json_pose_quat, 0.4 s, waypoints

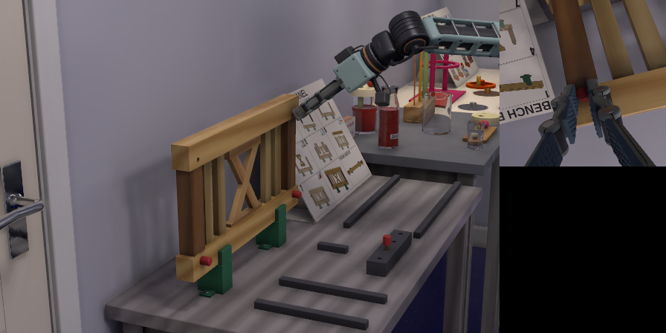R 576 -74 1043, 79 5 -61, -7 100 0, 14. Base. Camera -190 1494 1419, 48 -83 -28, -87 -50 -2
{"arm": {"position": [0.576, -0.074, 1.043], "rotation": [0.441, -0.032, 0.897, 0.014], "gripper": 0.014}, "base": [0.000, 0.000, 0.000]}

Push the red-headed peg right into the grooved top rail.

{"arm": {"position": [0.576, -0.074, 1.042], "rotation": [0.439, -0.033, 0.898, 0.014], "gripper": 0.029}}
